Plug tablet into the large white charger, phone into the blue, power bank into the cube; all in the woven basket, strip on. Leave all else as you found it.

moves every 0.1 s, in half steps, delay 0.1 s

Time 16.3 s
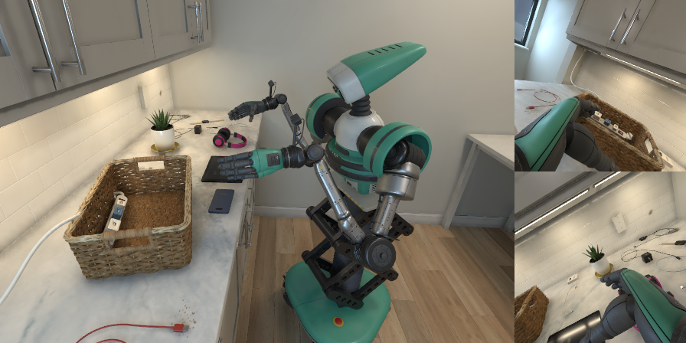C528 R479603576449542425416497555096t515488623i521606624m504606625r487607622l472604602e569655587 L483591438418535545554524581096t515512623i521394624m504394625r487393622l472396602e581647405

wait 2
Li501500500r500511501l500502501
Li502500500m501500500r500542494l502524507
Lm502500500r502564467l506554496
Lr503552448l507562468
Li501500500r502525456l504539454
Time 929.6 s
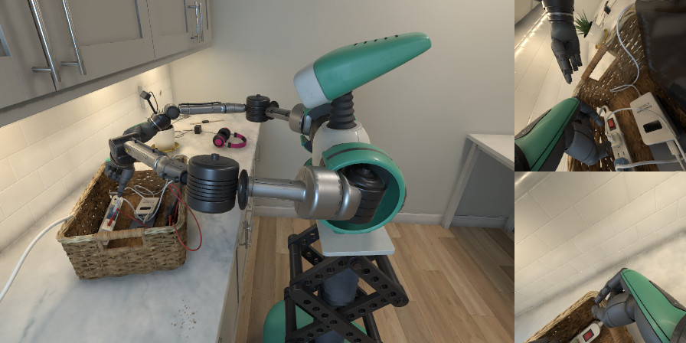C528 R382604478470549418415525546000t515538624i516556625m506544574r490540566l479539560e499579533 L392616442466593491534503406017t515475624i515431625m506457574r490460566l478461559e478568368

L505474502
hold
hold
hold
L502500499
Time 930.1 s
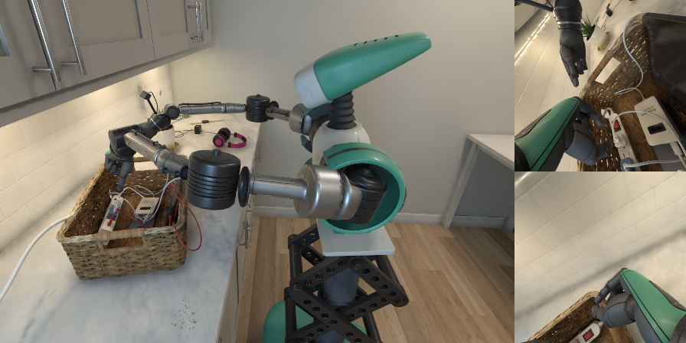C528 R382604478470549418415525546000t515538624i516556625m506544574r490540566l479539560e499579533 L393612442466593491534503406017t515475624i515431625m506457574r490460566l478461559e478567368

hold
Rt514506499i499511502m500499504r500500501
Rt537520491i499542500m499509530r499500517l500499504
Rt547536477i505570485m497551551r496527549l496508529
Rt535547462i509570473m497596532r492579547l488542544
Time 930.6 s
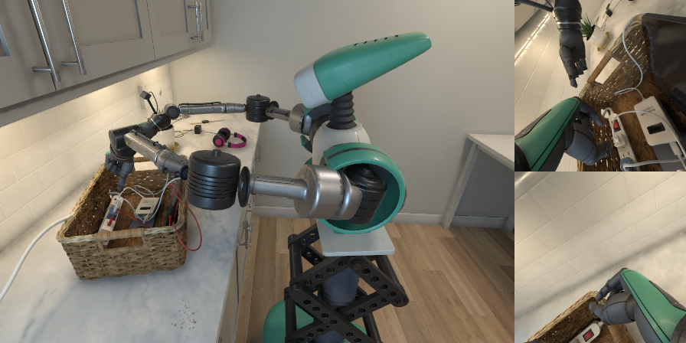C528 R382604478470549418415525546000t540548621i515581628m505545593r490539576l479538562e499579533 L393612442466593491534503406017t515475624i515431625m506457574r490460566l478461559e478567368

Rt504550458i506545474m499596500r493598517l479577524
Rt494533470i507519485r496575487l481571500
Rt493515486i504507493m501519486l494540487
Rt501499500i500494507m500501499r500510491l500513491
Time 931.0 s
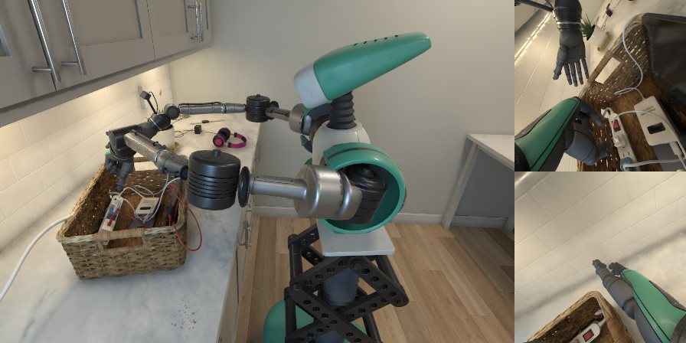C528 R382604478470549418415525546027t560601576i524640601m504647608r483636606l459612594e499579533 L393612442466593491534503406017t515475624i515431625m506457574r490460566l478461559e478567368

Rt498486509i492463524m500462518r501481512l502498502
Rt489472514i491429528m500414505r504434515l506465513
Rt476461509i495422516m502405470r507405483l515429498
Rt466456496m503436450r506424454l516430468
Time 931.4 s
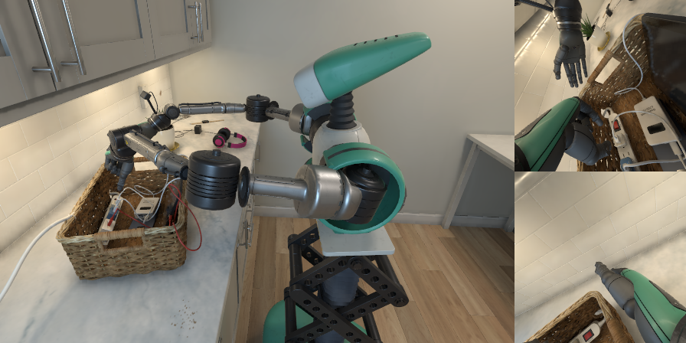C528 R382604478470549418415525546002t556590585i518607623m503607625r484615617l461608597e499579533 L393612442466593491534503406017t515475624i515431625m506457574r490460566l478461559e478567368

Rt474468492i501474497r504465453l506457460
Rt486482495i500493499r501494477l504488473
Rt495494497i500497499m500500496r500499493l504500492
R501498497502500499500t497497499i500495498r500501495l502500495 L500494500
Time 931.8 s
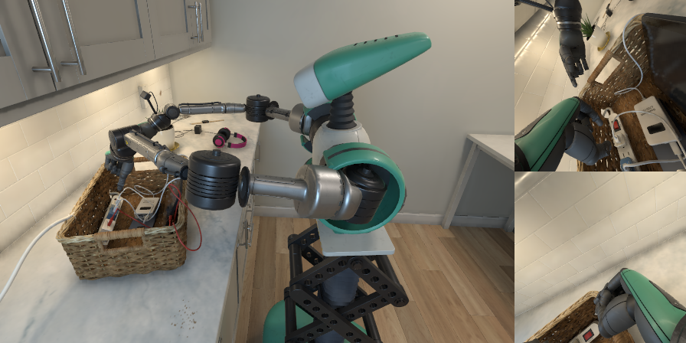C528 R382604478470549418415525546000t523546582i517553626m506543575r490540570l476538564e499579533 L393612442466593491534503406017t515475624i515431625m506457574r490460566l478461559e478567368

R508496479512502492500t498498499m500500499l501501496 L504474500
R514492458522504485500 L511454499e508472494
R518488450527506483500 L518448487
R518490450529508482500i500502501e480452461 L522454472
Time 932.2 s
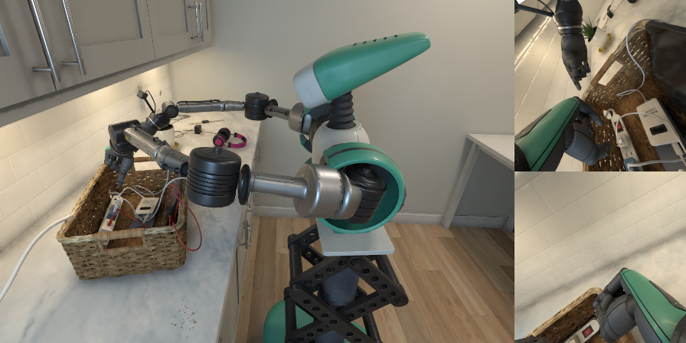C528 R384604473472559424418526550000t521544580i518546624m506544574r490541566l477539560e497573529 L394606442466593491534503406017t515475624i515431625m506457574r490460566l478461559e479562366

R518494450531506481500i500502501e478454453 L525466460
R518502450530506479500e477458445 L526478452
R517508450528506480500 L527484448
R517514450528506480500 L529484449
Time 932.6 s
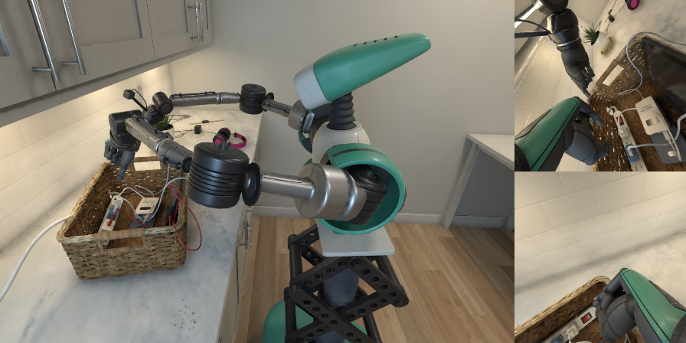C528 R388604463478577440424525560000t521544580i518548625m506544574r490541566l477539560e492565518 L400600433465593491534503406017t515475624i515431625m506457574r490460566l478461559e483559355

R517522450529506482500 L529484449
R516534453527506483500 L529482449
R512560464520506486500 L529484449499498498500e528490452
R506578480512504492500 L527484454e527488459
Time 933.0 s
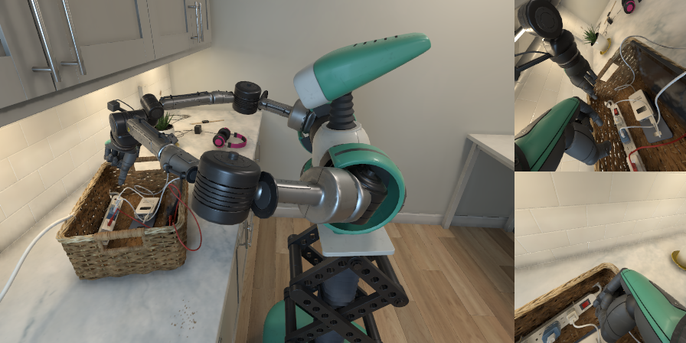C528 R391610454486590458430521568000t521544580i518548625m506544574r490541566l477539560e487564504 L406596422465593491534503406017t515475624i515431625m506457574r490460566l478461559e488558343

R502556495 L516490473
R502520499
R501500502
hold
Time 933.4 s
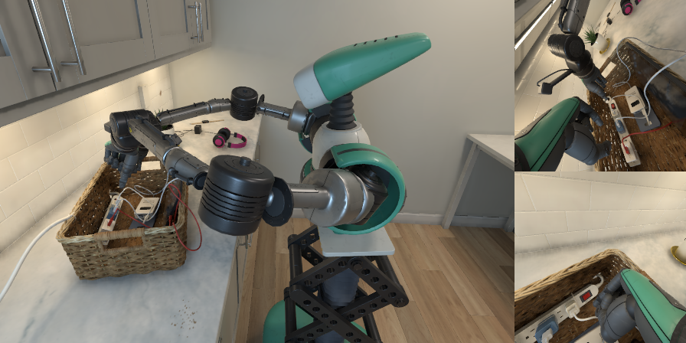C528 R392620452488591461431520569000t521544580i518548625m506543574r490541566l477539560e487566503 L409595417466593490534503406017t515475624i515431625m506457574r490460566l478461559e491557340

hold
hold
R502498499 L499500498
R502496499 L499500498
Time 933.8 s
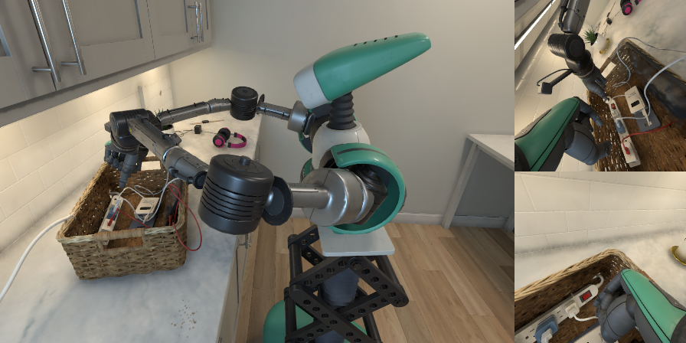C528 R392620452488591461431520569000t521544580i518548625m506543574r490541566l477539560e487566503 L409595417466593490534503406017t515475624i515431625m506457574r490460566l478461559e491557340

hold
hold
hold
R494522496
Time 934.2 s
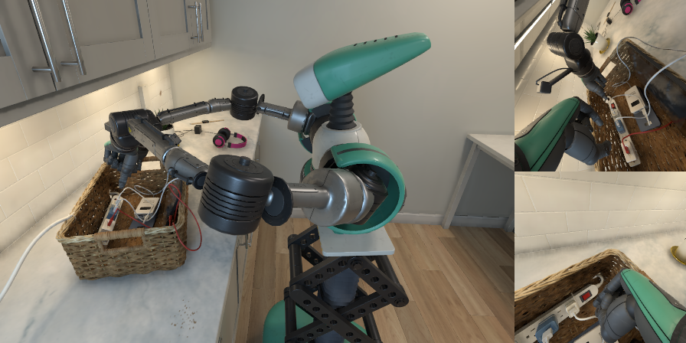C528 R392619452488591461431520569000t521544580i518548625m506543574r490541566l477539560e487566503 L409595417466593490534503406017t515475624i515431625m506457574r490460566l478461559e491557340

R485544492
R476554491
R472550493
R478540495
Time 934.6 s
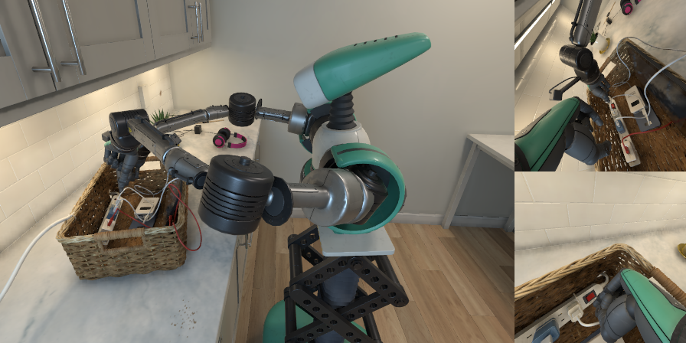C528 R389628451488591461431520569000t521544580i518548625m506543574r490541566l477539560e485571499 L409595417466593490534503406017t515475624i515431625m506457574r490460566l478461559e491557340

R485528496
R488518499500500500500
R491514500
R495510498
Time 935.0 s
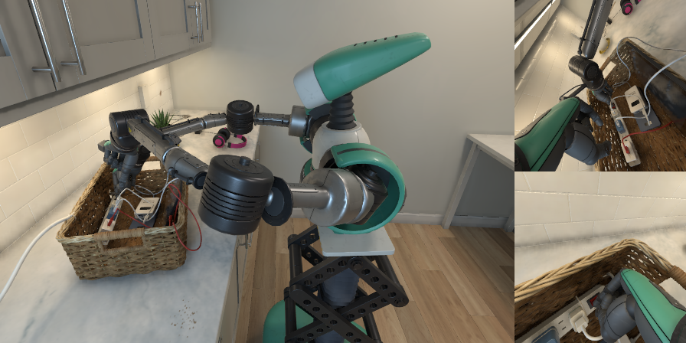C528 R385634450488591461431521569000t521544580i518547624m506543574r490541566l477539560e484577493 L409595417466593490534503406017t515475624i515431625m506457574r490460566l478461559e491557340

R497510497
R496512495i499502501
R495514494i499504501
R495516494
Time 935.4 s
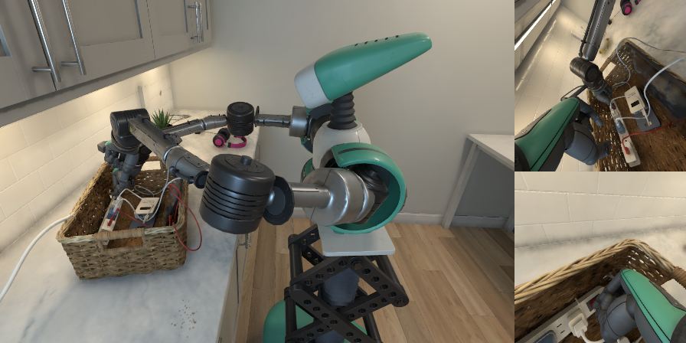C528 R384634451488591461431520569000t521544580i518543623m506543574r490541566l477539560e484577492 L409595417466593490534503406017t515475624i515431625m506457574r490460566l478461559e490557340

R494516492i499504501
Ri499505502
Ri499506502
Ri499507503
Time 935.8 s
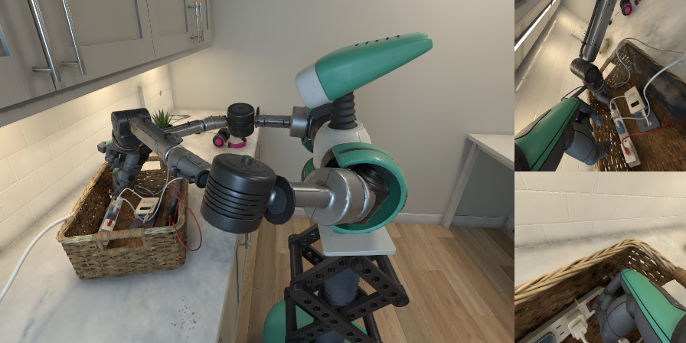C528 R384635451487591461431520569000t521543581i518541622m506543574r490541566l477539560e484578491 L409595417466593490534503406017t515475624i515431625m506457574r490460566l478461559e490557340

Ri498508503
Ri498509503
Ri498511504
Ri498512504
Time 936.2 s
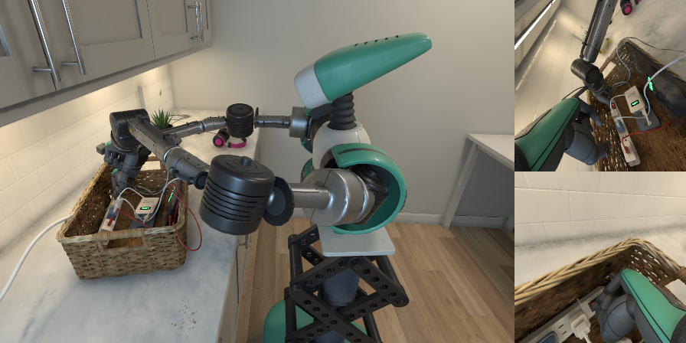C528 R384635450488591461430520569000t521543581i518541622m506543574r490541566l477539560e484578490 L409595417466593490534503406017t515475624i515431625m506457574r490460566l478461559e491557340

R502502499i497513504
R506496499i497514504
R509488505
R514478507i498513503e501474522
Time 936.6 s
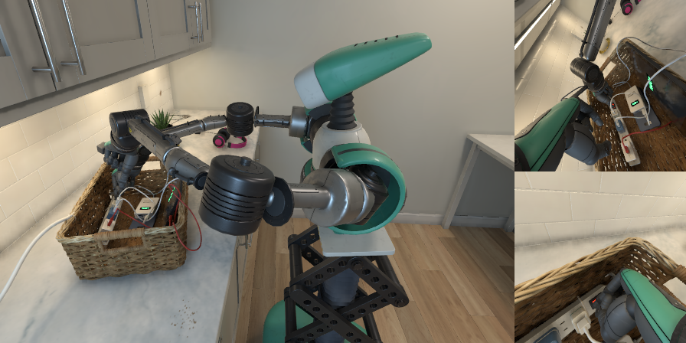C528 R385634450488591461430520569000t521544580i517549625m506543574r490541566l477539560e484577493 L409595417466594490535503406017t515475624i515431625m506457574r490460566l478461559e491557340

R523458507i498508502
R534442506i500499500
R535430508i501496499
R529424506i501495499
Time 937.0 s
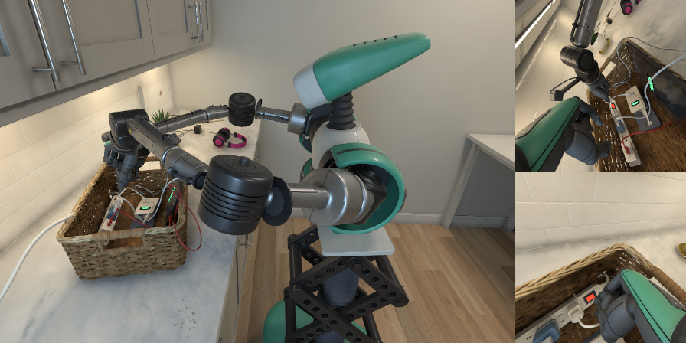C528 R391623451488591461431520569000t521544580i517551625m506543574r490541566l477539560e486569501 L409595417466593490534503406017t515475624i515431625m506457574r490460566l478461559e491557340

R520414504
R512414501e510458502
R506442499
hold
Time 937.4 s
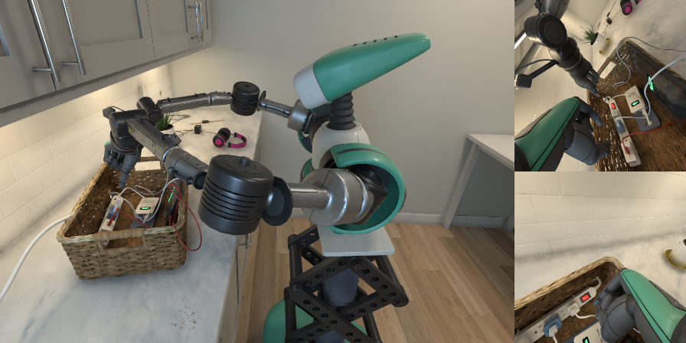C528 R394608452488591461431520569000t521544580i517548625m506543574r490541566l477539560e488562503 L409595417466594490534503406017t515475624i515431625m506457574r490460566l478461559e491557340

hold
hold
hold
hold
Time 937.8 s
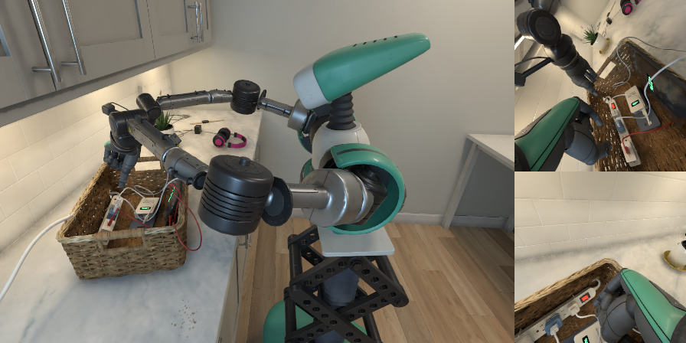C528 R394607452488591461431521569000t521544580i517548625m506543574r490541566l477539560e488561503 L409595417466593490534503406017t515475624i515431625m506457574r490460566l478461559e491557340

R500500500
hold
hold
hold
